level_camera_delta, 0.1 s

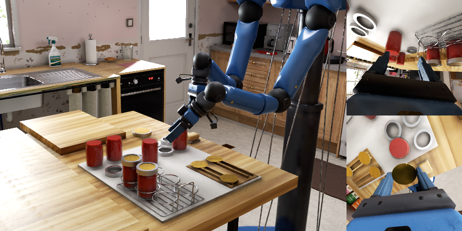R 97 513 1656, -12 98 -18, -35 12 93, 63. L 1 518 1415, -68 73 7, -10 0 -100, 77. Base. Camera 669, 0 30 95, 100 -1 0

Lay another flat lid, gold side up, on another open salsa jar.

R498501498500500500497 B500500500
